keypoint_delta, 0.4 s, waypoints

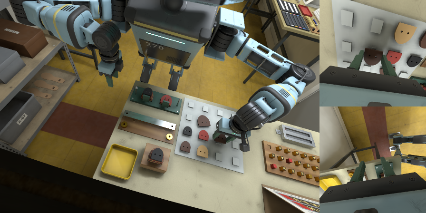R -122 540 462, 0 100 0, 23 0 97, 46. L 364 609 252, 1 100 1, -97 1 24, 50. Base. Camera 650, 13 84 53, 99 -15 0

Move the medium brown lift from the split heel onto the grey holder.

R500500500500500500499501500 L504520498509500495494499499 B499500500
